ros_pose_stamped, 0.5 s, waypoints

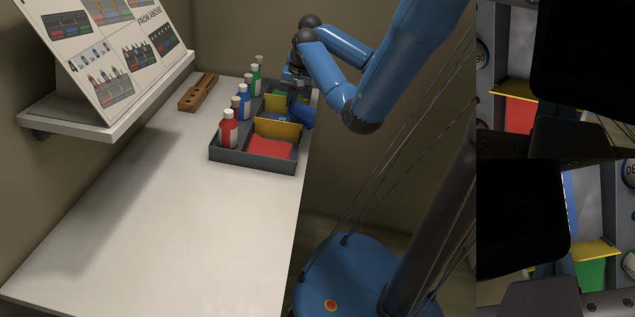R 473 -131 131, 5 15 -99, 94 34 9, 7. L 441 -44 131, 13 -8 -99, -94 -33 -9, 6. Base. Camera 13 932 704, 43 -66 -62, -83 -56 3
right_pose: {position: {x: 0.4729, y: -0.1305, z: 0.1312}, orientation: {x: -0.570, y: -0.818, z: -0.074, w: 0.023}}
right_gripper: {position: 0.0067}
left_pose: {position: {x: 0.4406, y: -0.0439, z: 0.1311}, orientation: {x: -0.813, y: 0.577, z: -0.076, w: 0.003}}
left_gripper: {position: 0.0062}
base: {forward: 0.0000, left: 0.0000, turn_left: 0.000}

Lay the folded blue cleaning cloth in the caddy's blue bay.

right_pose: {position: {x: 0.5200, y: -0.1134, z: 0.0922}, orientation: {x: -0.574, y: -0.816, z: -0.057, w: 0.034}}
right_gripper: {position: 0.0075}
left_pose: {position: {x: 0.4879, y: -0.0275, z: 0.0924}, orientation: {x: -0.815, y: 0.576, z: -0.069, w: -0.015}}
